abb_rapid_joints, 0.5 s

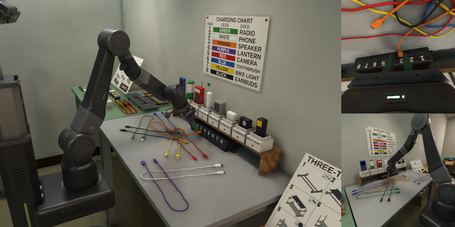R joints -11 33 95 -22 25 35, 635 9 59, 49 -7 -87, 13 99 -1, 25. Torso joints 325. Base. Camera -68 -1038 610, 44 82 -36, 88 -47 1
MoveAbsJ [-10.5,32.9,94.8,-21.7,25.2,35.3], vmax, fine, tool0;
g_MoveTo 24.7;
Set_torso [324.8];
Set_base [0.0,0.0,0.0];

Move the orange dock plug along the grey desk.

MoveAbsJ [-14.8,32.4,98.0,-39.2,40.1,86.0], vmax, fine, tool0;
